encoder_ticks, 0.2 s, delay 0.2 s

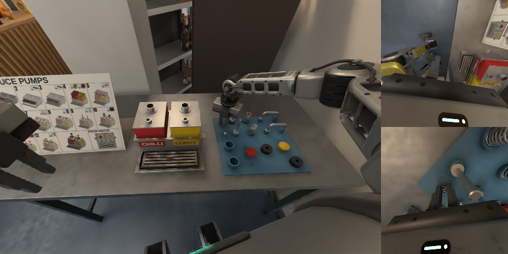R joints 78 46 -103 75 -92 67 75, 503 -305 779, 0 0 -100, -70 -71 0, 14. L joints 115 62 -95 138 -69 93 -36, 280 200 1031, 0 0 -100, 92 -38 0, 22. Torso joints 397. Base. Head -17 49. Camera 115 -23 1268, 63 -19 -75, -29 -96 0
2939,2571,872,2903,996,2811,2906,14,3360,2750,972,3617,1266,3105,1635,22,397,0,0,2048,1853,2602

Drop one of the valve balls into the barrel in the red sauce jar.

2975,2588,883,2938,1002,2852,2919,0,3360,2750,972,3617,1266,3105,1634,22,397,0,0,2048,1853,2602
